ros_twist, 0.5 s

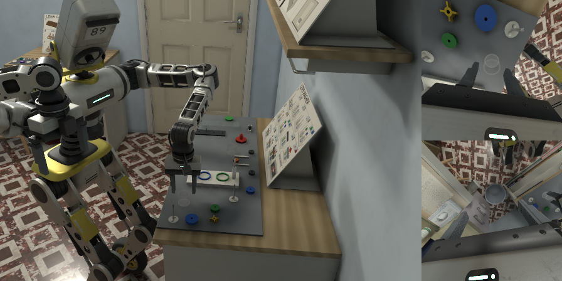R 278 -292 1080, 0 0 -100, 0 100 0, 110. L 411 19 828, 0 0 -100, -89 -47 0, 56. Base. Camera 922 -746 1539, -41 76 -50, 87 49 2

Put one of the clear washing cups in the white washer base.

right_twist: {linear: {x: 0.000, y: 0.000, z: 0.000}, angular: {x: 0.00, y: 0.00, z: 0.00}}
right_gripper: {position: 0.110}
left_twist: {linear: {x: 0.000, y: 0.000, z: -0.045}, angular: {x: 0.00, y: 0.00, z: 0.01}}
left_gripper: {position: 0.056}
cmd_vel: {linear: {x: 0.000, y: 0.000}, angular: {z: 0.000}}
